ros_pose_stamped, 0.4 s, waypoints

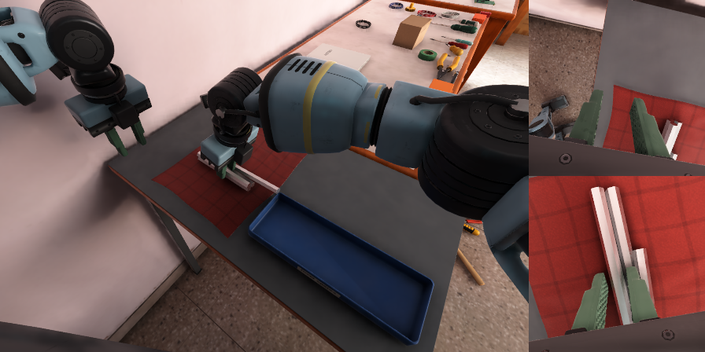R 563 149 29, 12 24 -96, 87 -50 -2, 22. L 533 326 110, 6 12 -99, 87 -50 -1, 31. Base. Head 8 50. Camera 212 11 441, 64 9 -77, 14 -99 0
right_pose: {position: {x: 0.5626, y: 0.1491, z: 0.0292}, orientation: {x: -0.859, y: -0.494, z: -0.111, w: 0.073}}
right_gripper: {position: 0.0220}
left_pose: {position: {x: 0.5325, y: 0.3263, z: 0.1098}, orientation: {x: -0.864, y: -0.500, z: -0.056, w: 0.036}}
left_gripper: {position: 0.0311}
base: {forward: 0.0000, left: 0.0000, turn_left: 0.000}
head: {pan: 0.143, tilt: 0.874}

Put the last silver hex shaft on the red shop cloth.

right_pose: {position: {x: 0.5634, y: 0.1487, z: 0.0384}, orientation: {x: -0.860, y: -0.494, z: -0.106, w: 0.071}}
right_gripper: {position: 0.0282}
left_pose: {position: {x: 0.5323, y: 0.3261, z: 0.1102}, orientation: {x: -0.864, y: -0.500, z: -0.056, w: 0.036}}
base: {forward: 0.0002, left: 0.0003, turn_left: 0.000}
